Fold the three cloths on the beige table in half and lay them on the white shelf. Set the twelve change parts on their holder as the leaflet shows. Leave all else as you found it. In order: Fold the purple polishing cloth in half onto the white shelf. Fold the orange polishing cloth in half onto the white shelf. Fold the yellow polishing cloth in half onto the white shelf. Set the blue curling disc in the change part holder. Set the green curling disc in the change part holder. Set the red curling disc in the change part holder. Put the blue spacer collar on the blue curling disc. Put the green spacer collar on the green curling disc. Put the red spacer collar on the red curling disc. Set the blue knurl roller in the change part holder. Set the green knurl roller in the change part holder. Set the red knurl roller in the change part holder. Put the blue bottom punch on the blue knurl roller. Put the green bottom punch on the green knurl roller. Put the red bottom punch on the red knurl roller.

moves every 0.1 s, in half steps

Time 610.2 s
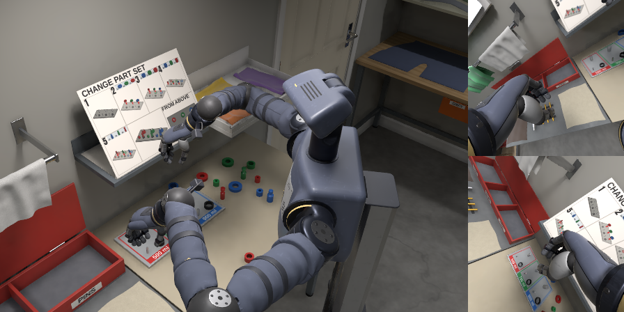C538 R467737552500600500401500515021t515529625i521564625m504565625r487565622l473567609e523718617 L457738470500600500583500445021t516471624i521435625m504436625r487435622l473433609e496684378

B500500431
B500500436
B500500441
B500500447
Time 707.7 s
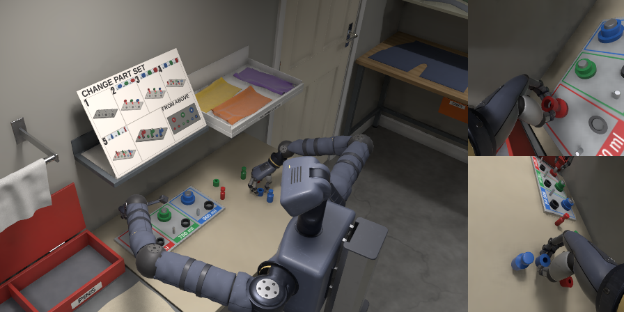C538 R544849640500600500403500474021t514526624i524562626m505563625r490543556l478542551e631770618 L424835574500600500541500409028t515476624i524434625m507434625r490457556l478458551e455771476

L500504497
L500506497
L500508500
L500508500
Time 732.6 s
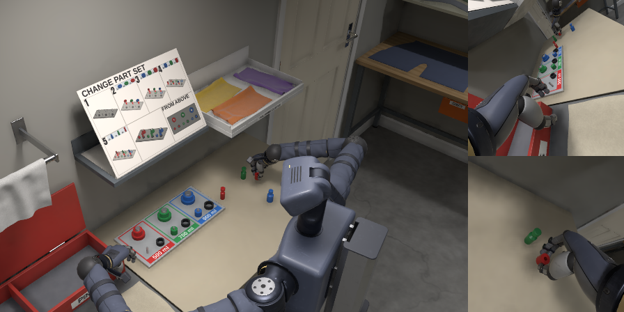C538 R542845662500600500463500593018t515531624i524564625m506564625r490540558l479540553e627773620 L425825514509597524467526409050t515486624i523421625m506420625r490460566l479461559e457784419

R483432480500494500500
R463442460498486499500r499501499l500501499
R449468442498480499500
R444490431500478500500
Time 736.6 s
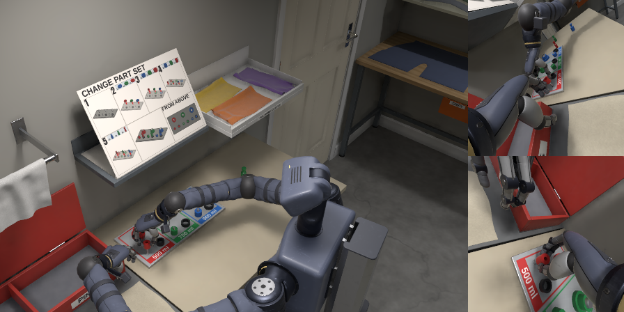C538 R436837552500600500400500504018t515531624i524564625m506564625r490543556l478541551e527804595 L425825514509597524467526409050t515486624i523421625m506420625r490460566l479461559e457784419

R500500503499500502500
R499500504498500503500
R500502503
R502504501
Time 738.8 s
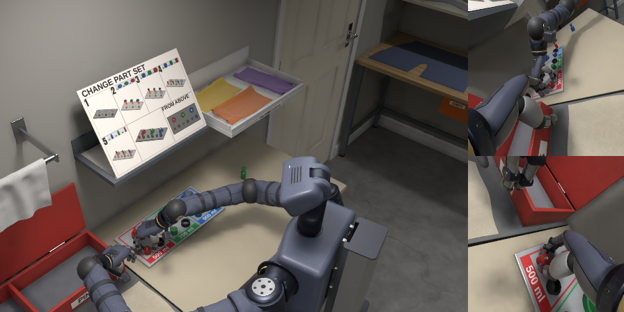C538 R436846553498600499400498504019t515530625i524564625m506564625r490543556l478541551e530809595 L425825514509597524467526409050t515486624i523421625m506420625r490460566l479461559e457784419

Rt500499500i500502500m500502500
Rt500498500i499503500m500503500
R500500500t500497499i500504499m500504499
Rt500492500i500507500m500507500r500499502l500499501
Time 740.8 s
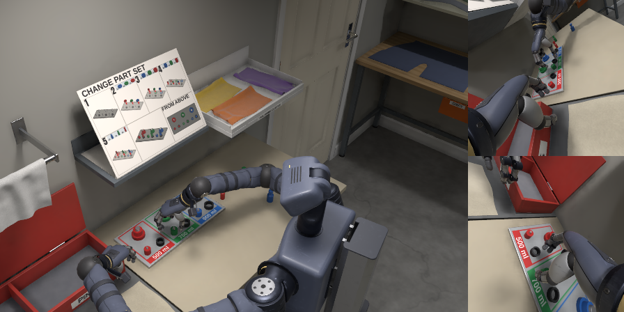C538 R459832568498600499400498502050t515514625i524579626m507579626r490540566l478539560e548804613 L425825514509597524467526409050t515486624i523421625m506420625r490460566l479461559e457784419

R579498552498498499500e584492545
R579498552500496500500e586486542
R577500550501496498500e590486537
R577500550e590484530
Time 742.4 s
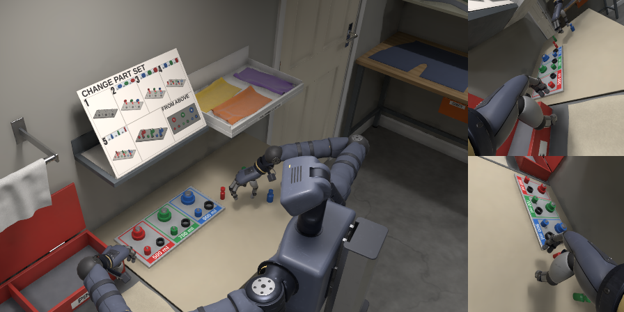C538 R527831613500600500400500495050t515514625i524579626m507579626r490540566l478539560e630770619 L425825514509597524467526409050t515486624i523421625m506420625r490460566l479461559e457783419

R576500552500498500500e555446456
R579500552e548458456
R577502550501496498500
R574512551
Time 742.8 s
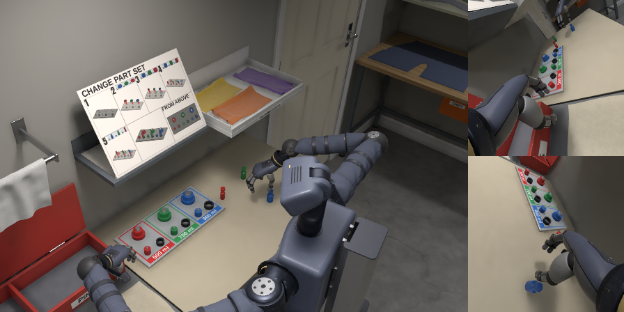C538 R542831623499600500400499494050t515514625i524579626m507579626r490540566l478539560e641759609 L425825514509597524467526409050t515486624i523421625m506420625r490460566l479461559e457784419

R568524546
R542530527498498499500
R514534508
R500536500
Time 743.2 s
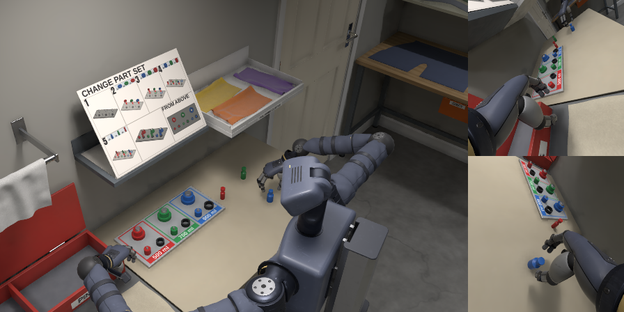C538 R554837631500600499400500492050t515514625i524579626m507579625r490540566l478539560e644758606 L425825514509597524467526409050t515486624i523421625m506420625r490460566l479461559e457784419

R500534500
R500530500
R500526500
R500520500
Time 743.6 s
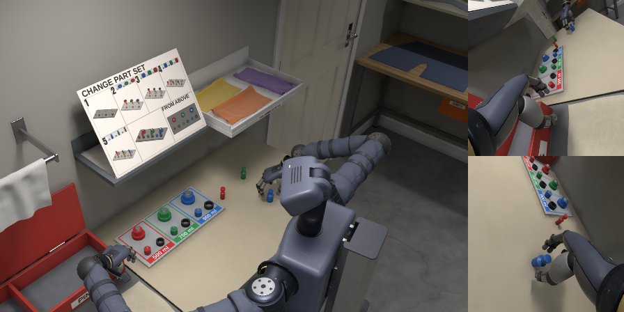C538 R554844631500600500400500492050t515514625i524579626m507579625r490540566l478539560e642760608 L425825514509597524467526409050t515486624i523421625m506420625r490460566l479461559e457784419

R500514500
R500508500
R500504500
R500502500
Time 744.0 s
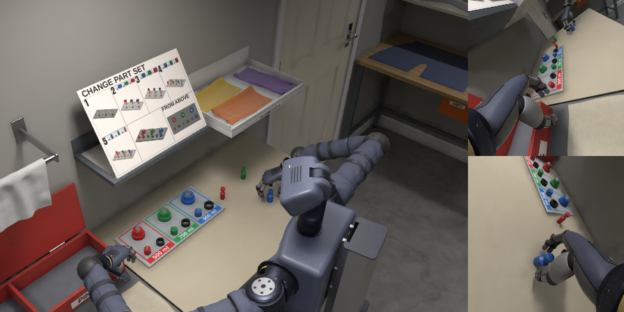C538 R554846631500600500400500492050t515514625i524579626m507579625r490540566l478539560e642761609 L425825514509597524467526409050t515486624i523421625m506420625r490460566l479461559e457783419

hold
hold
Rt500505500i500496500m500495500
Ri500495500
Rt500505500i500495500m500495500
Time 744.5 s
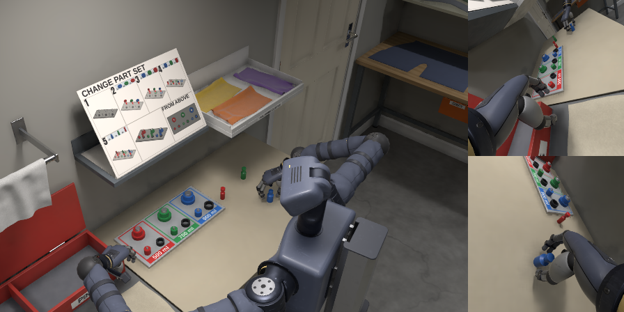C538 R554846631500600500400500492043t515518625i524576626m506575625r490540566l478539560e642761609 L425825514509597524467526409050t515486624i523421625m506420625r490460566l479461559e457784419

Rt500505500i500495500m500495500
Rt500505500i500494500m500495500
Rt500505500i500495500m500495500
Rt500505500i500494500m500495500
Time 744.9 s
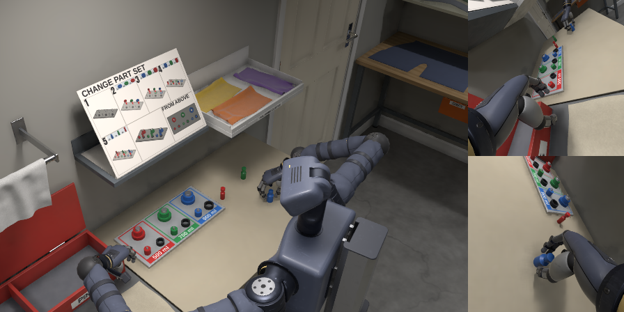C538 R554846631500600500400500492031t515523625i524569626m506569626r490540566l478539560e642761609 L425825514509597524467526409050t515486624i523421625m506420625r490460566l479461559e457784419

Rt500505500i500494500m500495500
Rt500505500i500494500m500494500
Rt500501500i500494500m500494500
Rt500503499i500498499m500499499
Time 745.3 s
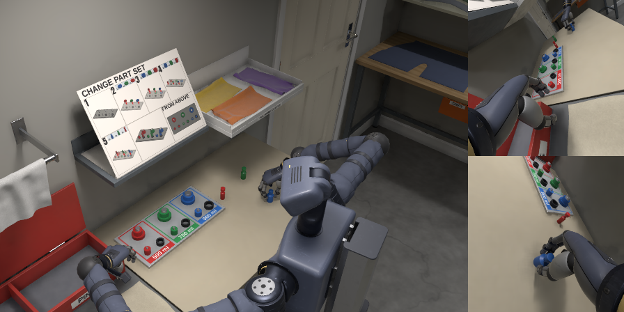C538 R554846631500600500400500492023t515526625i524564626m506564626r490540566l478539560e642761609 L425825514509597524467526409050t515486624i523421625m506420625r490460566l479461559e457784419

Rt500509498i499497499m500498499l501500499
Rt501515496i499495498m500496498r500500497l501500497
Rt502517495i499492498m499493497
Rr500500497l501500497
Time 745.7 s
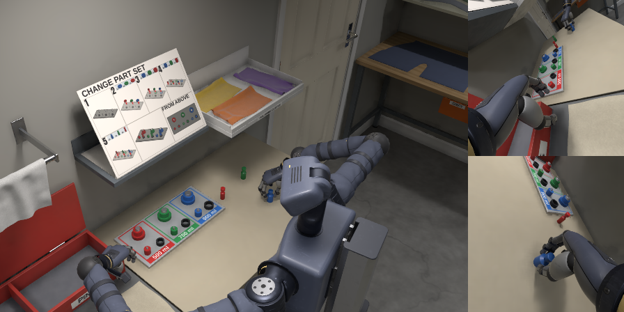C538 R554846631500600500400500492021t515528624i524564626m506564626r490540563l479539557e642761609 L425825514509597524467526409050t515486624i523421625m506420625r490460566l479461559e457784419

R500498500i498491497m499492497r500500497l501501497
R500490500t501515496m500492497
R501480498r500500497l500500498
R501468498r500500497l500500498
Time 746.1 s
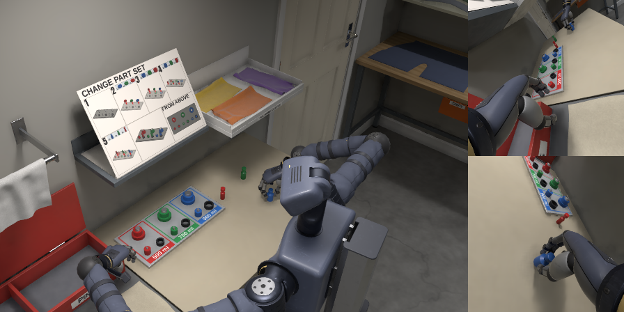C538 R554844631500600500400500492021t515528624i524563625m506564625r490540560l479540554e642760608 L425825514509597524467526409050t515486624i523421625m506420625r490460566l479461559e457784419

R494458498
R469456492500502500500
R442460487500504500500r499501498l500501499
R425476484500506500500
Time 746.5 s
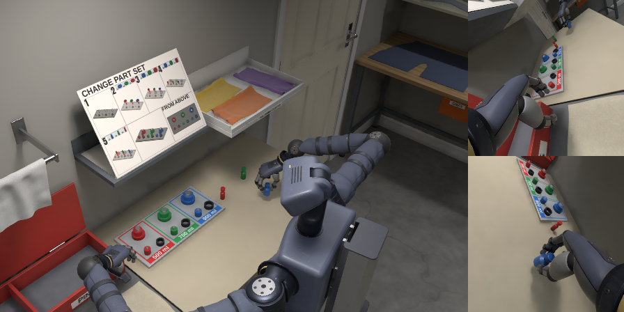C538 R547835630500600500400500493021t515528624i524563625m506564625r490540558l479540552e641760609 L425825514509597524467526409050t515486624i523421625m506420625r490460566l479461559e457783419

R416492482500508500500
R414500481500508500500r500502499l500501499
R414500481500506500500
R416498479500506500500
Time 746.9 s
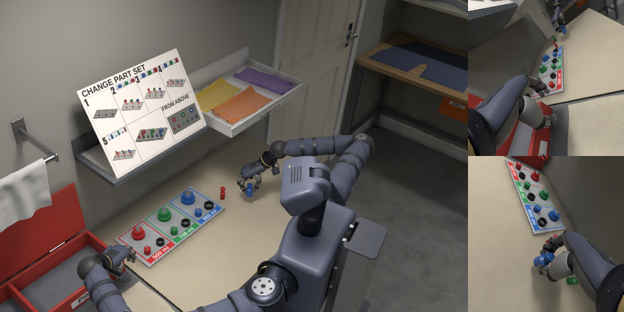C538 R529834625501600500400501499021t515528624i524563625m506564625r490542556l478541551e630770619 L425825514509597524467526409050t515486624i523421625m506420625r490460566l479461559e457783419

R416498479502508501500
R414498481502508501500
R414498481502506501500
R416500479500506500500
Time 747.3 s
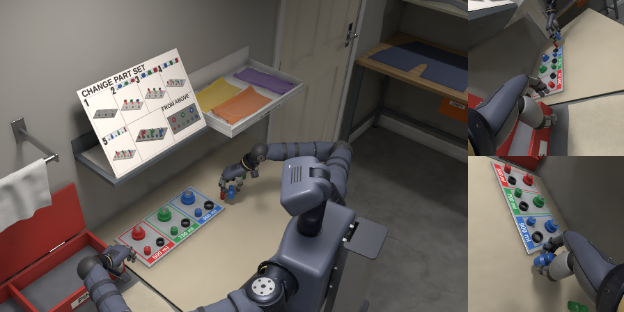C538 R510834621500600500400500504021t515528624i524563625m506564625r490543556l478541551e613785626 L425825514509597524467526409050t515486624i523421625m506420625r490460566l479461559e457783419

R414500481500506500500e414544515
R416504479502506501500
R422508481502506501500
R452512487
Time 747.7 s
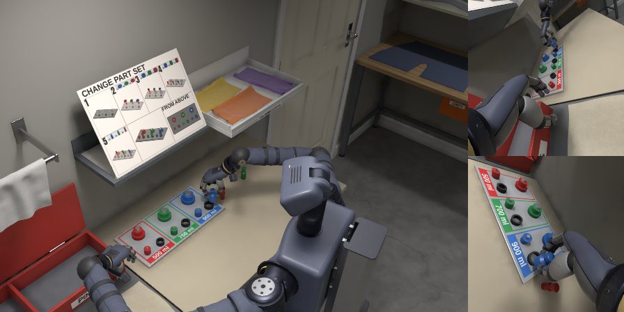C538 R491835617501600500400501509021t515528624i524563625m506564625r490543556l478541551e594794628 L425825514509597524467526409050t515486624i523421625m506420625r490460566l479461559e457784419

R485514496
R503512500
R503508500
hold
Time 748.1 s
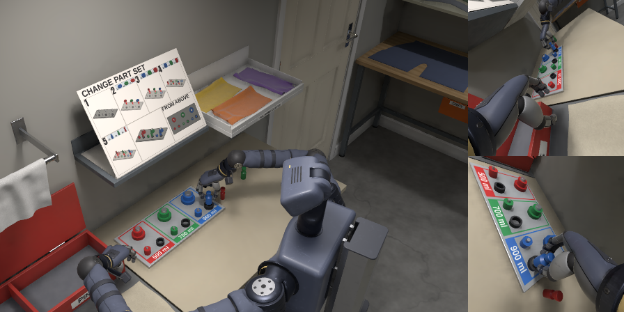C538 R490838616500600500400500509021t515528624i524563625m506564625r490543556l478541551e592796627 L425825514509597524467526409050t515486624i523421625m506420625r490460566l479461559e457784419

R500502500
hold
hold
R501500498
hold
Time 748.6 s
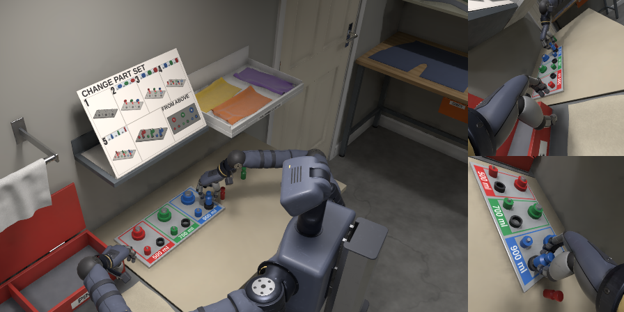C538 R490838616500600500400500509021t515528624i524563625m506564625r490543556l478541551e593796627 L425825514509597524467526409050t515486624i523421625m506420625r490460566l479461559e457784419

hold
R501500498500500503500
R504500498501500506500
R503502500
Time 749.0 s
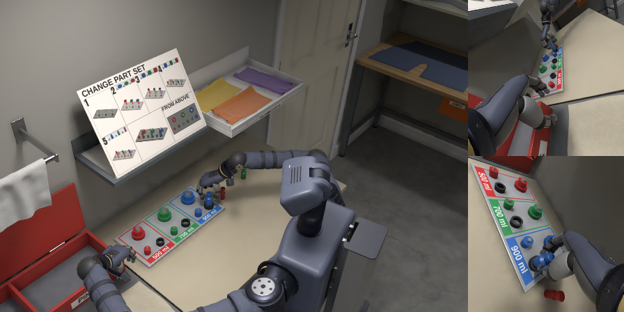C538 R490839616498600500400498509021t515528624i524563625m506564625r490543556l478541551e594796627 L425825514509597524467526409050t515486624i523421625m506420625r490460566l479461559e457784419

R502504501
R500504500
R500504500
R500504500
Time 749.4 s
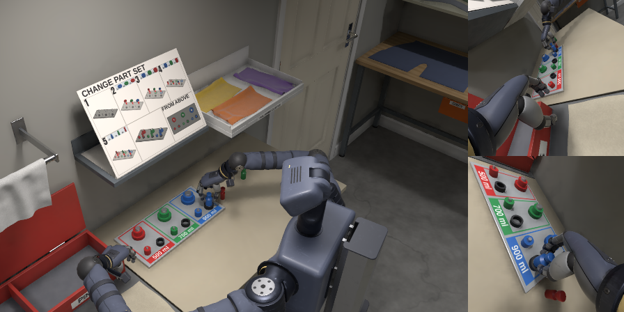C538 R490840616498600500400498509021t515528624i524563625m506564625r490543556l478541551e594796627 L425825514509597524467526409050t515486624i523421625m506420625r490460566l479461559e457784419

R502506501
R502508501
R500508500
R500510500
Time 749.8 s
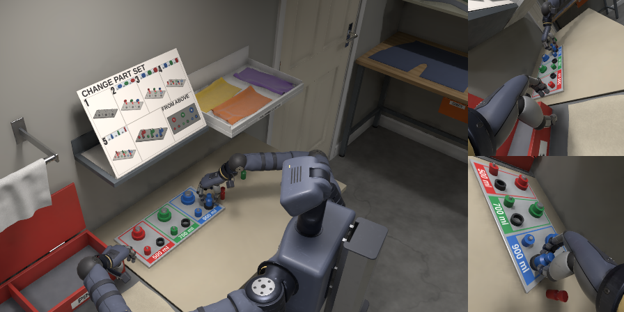C538 R490841616498600500400498509021t515528624i524563625m506564625r490543556l478541551e594797627 L425825514509597524467526409050t515486624i523421625m506420625r490460566l479461559e457784419

R500510500
R501508498
R501506498
R500504500
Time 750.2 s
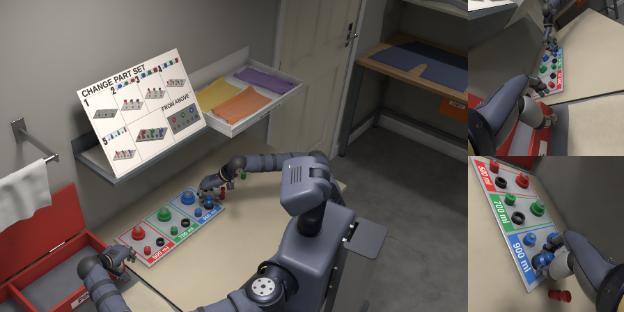C538 R490843616498600500400498509021t515528624i524563625m506564625r490543556l478541551e594797627 L425825514509597524467526409050t515486624i523421625m506420625r490460566l479461559e457784419

R500502500
R500502500
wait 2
Rt500508499i499496499m500496499
R500500500t500499500i500499500m500499500
Rt500499500i500502500m500502500
R500500500t500498500i500503500m500503500
Rt500497500i500504500m500504500
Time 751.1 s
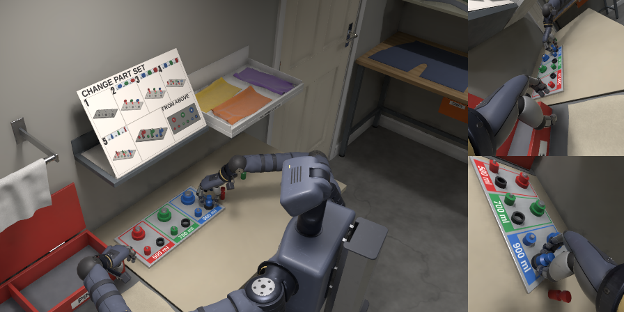C538 R490843616498600500400498509026t515525625i524566626m506566626r490543556l478541551e594797627 L425825514509597524467526409050t515486624i523421625m506420625r490460566l479461559e457784419

Rt500493500i500508500m500508500r500499502l500499501
Rt500491500i500511500m500510500r500497503l501497503
Rm500508500r500498506l501498505
Rr500499504
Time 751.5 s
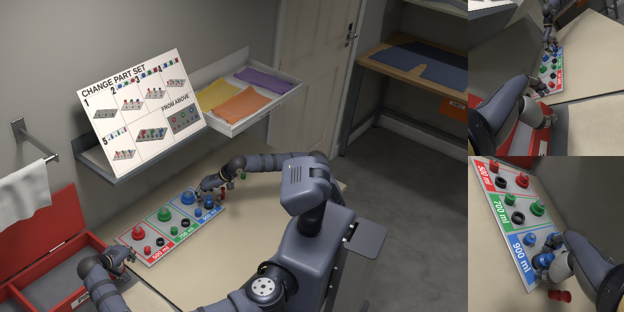C538 R490843616498600500400498509045t515517625i524577626m506576626r490540561l479539555e594797627 L425825514509597524467526409050t515486624i523421625m506420625r490460566l479461559e457784419

Rl500500502
R500498500r500500502l500500502
R500488500r500500502
R500476500r500500502
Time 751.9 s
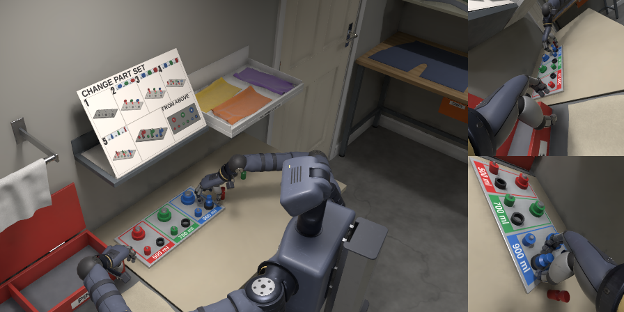C538 R490842616498600500400498509047t515516625i524577626m506577626r490540563l479539557e594797627 L425825514509597524467526409050t515486624i523421625m506420625r490460566l479461559e457784419

R500464500r500500502l500500502
R500458500r500500502
R500456500r500500502
R504460505500502500500
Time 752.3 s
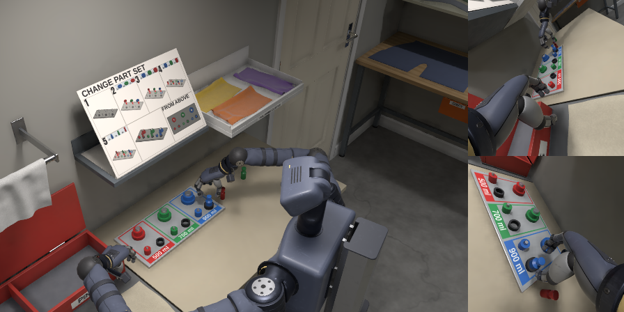C538 R490833616498600501400498509047t515516625i524577626m506577626r490540566l478539559e594795628 L425825514509597524467526409050t515486624i523421625m506420625r490460566l479461559e457784419

R525474534500506500500
R546488562498508499500
R556498575498510499500
R555500576500512500500
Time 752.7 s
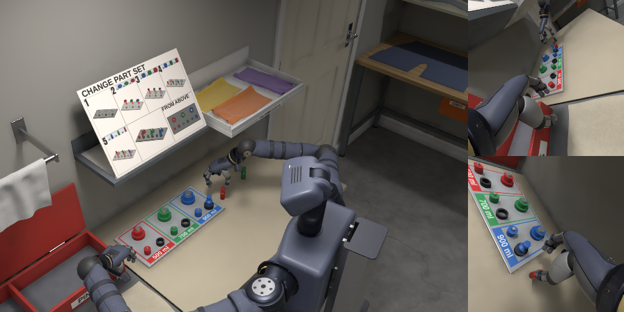C538 R500830630498600500401498516047t515516625i524577626m506577626r490540566l478539559e603790628 L425825514509597524467526409050t515486624i523421625m506420625r490460566l479461559e457784419

R554502575501512498500
R555502576500512497500
R555502576498512499500
R555502576500510500500
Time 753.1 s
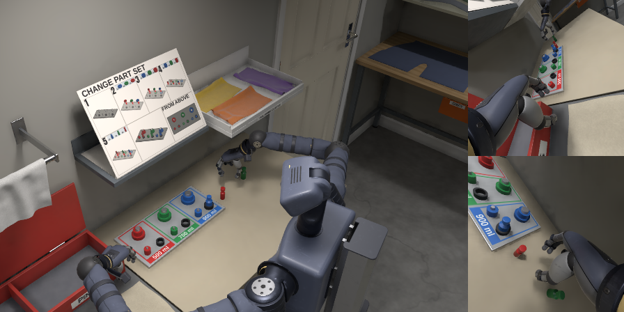C538 R512831646499600500403499525047t515516625i524577626m506577626r490540566l478539559e613785626 L425825514509597524467526409050t515486624i523421625m506420625r490460566l479461559e457784419

R555504576501510498500
R555506576501512498500
R554512575500512500500
R548518569500510500500
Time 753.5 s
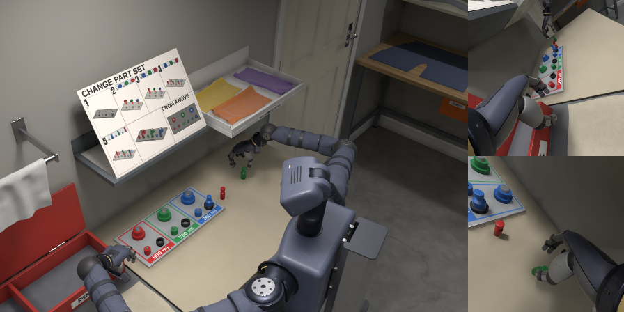C538 R524833663499600500406499533047t515516625i524577626m506577626r490540566l478539559e619781624 L425825514509597524467526409050t515486624i523421625m506420625r490460566l479461559e457784419

R530528543
R510534513501502498500
R500536500
R500534497
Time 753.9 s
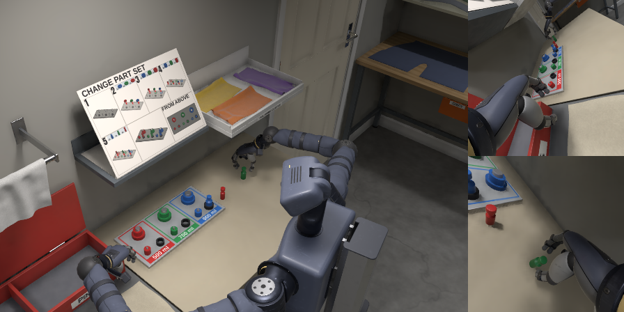C538 R526840667500600500406500534047t515516625i524577626m506577626r490540566l478539559e619781624 L425825514509597524467526409050t515486624i523421625m506420625r490460566l479461559e457784419

R501530498
R500526500
R500518500
R500514500
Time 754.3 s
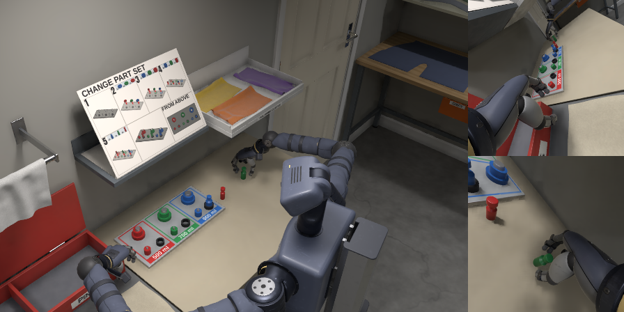C538 R526845667500600500406500534047t515516625i524577626m506577626r490540566l478539559e619782624 L425825514509597524467526409050t515486624i523421625m506420625r490460566l479461559e457784419

R500510500
hold
R500502500
hold
hold
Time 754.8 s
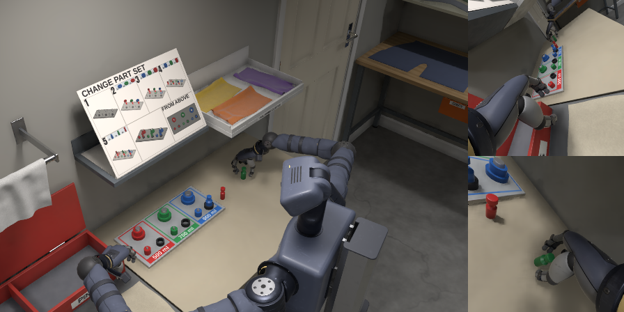C538 R526846667500600500406500535047t515516625i524577626m506577626r490540566l478539559e619783624 L425825514509597524467526409050t515486624i523421625m506420625r490460566l479461559e457784419

hold
Rt500506500i500495500m500494500
hold
Rt500506500i500494500m500494500
Rt500505500i500494500m500494500
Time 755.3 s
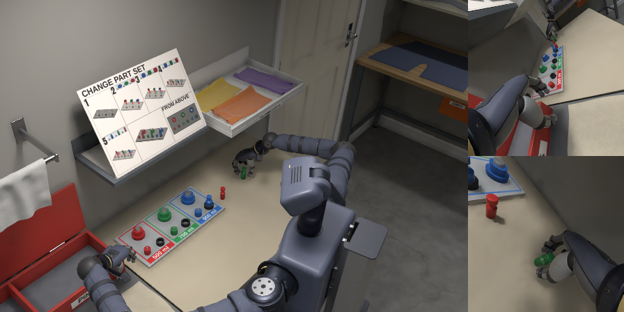C538 R526846667500600500406500534034t515522625i524571626m506571626r490540566l478539559e619783624 L425825514509597524467526409050t515486624i523421625m506420625r490460566l479461559e457784419

Rt500505500i500494500m500494500
Rt500505500i500494500m500494500
Rt500505500i500494500m500494500
Rt500506500i500494500m500494500
